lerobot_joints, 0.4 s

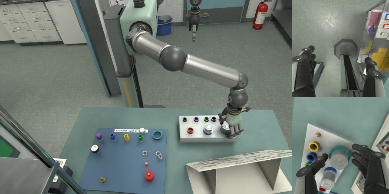R joints -63 124 35 75 -62 25 165, 538 -536 79, -1 4 -100, 53 -85 -4, 63, tips 0 -42 145, 23 39 146, 0 39 146, -23 39 147. L joints 130 39 -110 135 -73 26 -85, 380 155 236, 0 0 -100, 0 -100 0, 126, tips 0 76 145, 23 -74 147, 0 -74 147, -23 -74 147. Torso joints 769. Base. Camera 312 -1157 945, -19 68 -71, 98 14 -12
{"right_j1.pos": -63.0, "right_j2.pos": 124.1, "right_j3.pos": 34.6, "right_j4.pos": 74.8, "right_j5.pos": -61.6, "right_j6.pos": 24.9, "right_j7.pos": 165.4, "right_grip.pos": 50, "right_thumb_x.pos": 0.0, "right_thumb_y.pos": -41.8, "right_thumb_z.pos": 145.1, "right_index_x.pos": 23.0, "right_index_y.pos": 38.7, "right_index_z.pos": 146.5, "right_middle_x.pos": 0.0, "right_middle_y.pos": 38.8, "right_middle_z.pos": 146.3, "right_ring_x.pos": -23.0, "right_ring_y.pos": 38.6, "right_ring_z.pos": 146.8, "left_j1.pos": 129.7, "left_j2.pos": 38.9, "left_j3.pos": -109.6, "left_j4.pos": 134.7, "left_j5.pos": -72.9, "left_j6.pos": 25.9, "left_j7.pos": -85.5, "left_grip.pos": 100, "left_thumb_x.pos": 0.0, "left_thumb_y.pos": 75.7, "left_thumb_z.pos": 144.9, "left_index_x.pos": 23.0, "left_index_y.pos": -74.0, "left_index_z.pos": 146.6, "left_middle_x.pos": 0.0, "left_middle_y.pos": -74.0, "left_middle_z.pos": 146.6, "left_ring_x.pos": -23.0, "left_ring_y.pos": -74.0, "left_ring_z.pos": 146.6, "t1.pos": 768.7, "forward.pos": 0.0, "left.pos": 0.0, "turn_left.pos": 0.0}

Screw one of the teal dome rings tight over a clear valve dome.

{"right_j1.pos": -61.3, "right_j2.pos": 125.3, "right_j3.pos": 31.0, "right_j4.pos": 75.6, "right_j5.pos": -59.2, "right_j6.pos": 26.1, "right_j7.pos": 150.5, "right_grip.pos": 49, "right_thumb_x.pos": 0.0, "right_thumb_y.pos": -41.1, "right_thumb_z.pos": 145.0, "right_index_x.pos": 23.0, "right_index_y.pos": 38.8, "right_index_z.pos": 146.2, "right_middle_x.pos": 0.0, "right_middle_y.pos": 39.6, "right_middle_z.pos": 146.2, "right_ring_x.pos": -23.0, "right_ring_y.pos": 38.7, "right_ring_z.pos": 146.8, "left_j1.pos": 129.7, "left_j2.pos": 38.9, "left_j3.pos": -109.6, "left_j4.pos": 134.7, "left_j5.pos": -72.9, "left_j6.pos": 25.9, "left_j7.pos": -85.5, "left_grip.pos": 100, "left_thumb_x.pos": 0.0, "left_thumb_y.pos": 75.7, "left_thumb_z.pos": 144.9, "left_index_x.pos": 23.0, "left_index_y.pos": -74.0, "left_index_z.pos": 146.6, "left_middle_x.pos": 0.0, "left_middle_y.pos": -74.0, "left_middle_z.pos": 146.6, "left_ring_x.pos": -23.0, "left_ring_y.pos": -74.0, "left_ring_z.pos": 146.5, "t1.pos": 768.7, "forward.pos": 0.0, "left.pos": 0.0, "turn_left.pos": 0.0}
